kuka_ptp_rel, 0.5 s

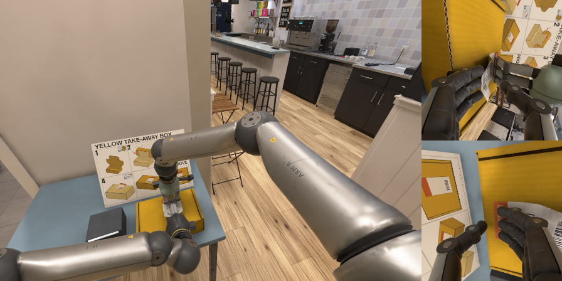R joints 96 7 -121 69 -55 0 -24, 679 -54 108, 30 0 -95, -95 1 -30, 16, tips 0 -16 145, 23 17 147, 0 18 147, -23 17 147. L joints 67 13 -106 102 -23 -89 -52, 570 -49 125, 89 0 -46, 46 -1 89, 29, tips 0 22 145, 23 -21 146, 0 -24 148, -23 -20 147. Torso joints 786. Base. Camera 135 -31 733, 78 -29 -56, -35 -94 0

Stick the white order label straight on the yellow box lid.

R: PTP_REL {A1 -0.13, A2 -0.20, A3 -0.06, A4 -0.50, A5 0.05, A6 0.23, A7 -0.19}
R: GRIP(16.5)
R: SET_index({index_x 0.0, index_y -2.0, index_z -0.4})
R: SET_middle({middle_x 0.0, middle_y -2.3, middle_z 0.3})
R: SET_ring({ring_x 0.0, ring_y -2.2, ring_z -1.2})
L: PTP_REL {A1 -0.04, A2 -0.09, A3 -0.09, A4 -0.14, A5 0.02, A6 0.07, A7 0.07}
L: GRIP(25.3)
L: SET_middle({middle_x 0.0, middle_y -0.7, middle_z 1.1})
SET_base({forward -0.3, left 0.1, turn_left -0.01})
